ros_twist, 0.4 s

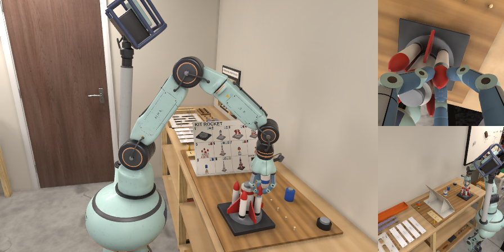R 449 -168 1033, 4 7 -100, -26 -96 -7, 19, tips 0 -18 147, 14 9 147, -15 8 147. Base. Camera -32 -922 1595, 23 91 -34, 97 -23 2

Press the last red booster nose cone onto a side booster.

twist: {linear: {x: 0.000, y: 0.000, z: -0.025}, angular: {x: 0.00, y: 0.00, z: 0.00}}
gripper: {position: 0.004}
thumb: {thumb_x: 0.000, thumb_y: 0.000, thumb_z: 0.000}
index: {index_x: 0.000, index_y: 0.000, index_z: 0.000}
middle: {middle_x: 0.000, middle_y: 0.000, middle_z: 0.000}
cmd_vel: {linear: {x: 0.000, y: 0.000}, angular: {z: 0.000}}
